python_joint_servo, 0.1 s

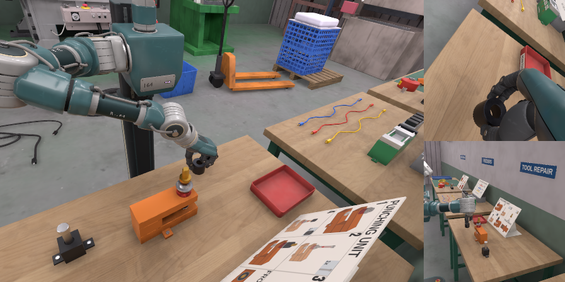R joints 108 40 -119 119 102 -33 -14, 418 14 85, 0 -1 -100, 12 99 -1, 36, tips 14 22 124, 24 72 126, 6 72 125, -10 43 56, -22 42 51. Torso joints 645. Base. Camera 832 -311 593, -60 52 -61, 57 81 14
arm.servo_j([1.883, 0.695, -2.079, 2.081, 1.786, -0.571, -0.241])
arm.gripper.move(0.036)
arm.move_thumb(0.014, 0.022, 0.124)
arm.move_index(0.024, 0.072, 0.126)
arm.move_middle(0.006, 0.072, 0.125)
arm.move_ring(-0.010, 0.043, 0.056)
arm.move_little(-0.022, 0.042, 0.051)
torso.move(0.645)
base.move(0.000, 0.000, 0.000)

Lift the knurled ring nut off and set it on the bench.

arm.servo_j([1.833, 0.659, -2.157, 2.072, 1.637, -0.470, -0.140])
arm.gripper.move(0.021)
arm.move_thumb(0.016, 0.045, 0.118)
arm.move_index(0.022, 0.058, 0.123)
arm.move_middle(0.006, 0.060, 0.122)
arm.move_little(-0.021, 0.041, 0.051)
